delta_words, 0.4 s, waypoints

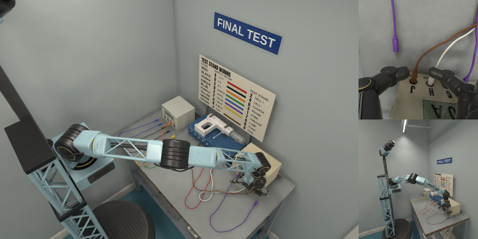R 365 1270 730, 5 100 7, -76 -1 65, 34, tips 0 -28 164, 30 116 164, 0 29 171, -30 95 176. Camera 1326, -3 69 72, 100 4 0

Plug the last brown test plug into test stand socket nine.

R up 40 tipaway 0 close 5t500505493i500509493m500499490r500529481
